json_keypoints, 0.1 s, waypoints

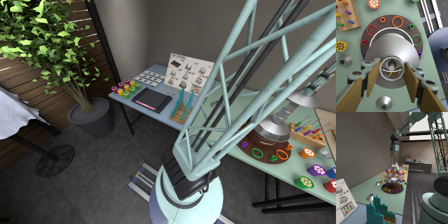R -296 -517 1162, 0 1 -100, 48 88 1, 50. Base. Camera 21 141 1443, 35 -59 -73, -86 -51 0
{"arm": {"points": [-296.0, -517.7, 1281.9, -312.9, -547.5, 1161.7, -279.0, -486.0, 1162.1]}, "base": [0.0, 0.0, 0.000]}

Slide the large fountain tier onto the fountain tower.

{"arm": {"points": [-295.8, -517.1, 1228.9, -310.5, -543.8, 1108.8, -281.4, -489.7, 1108.9]}}
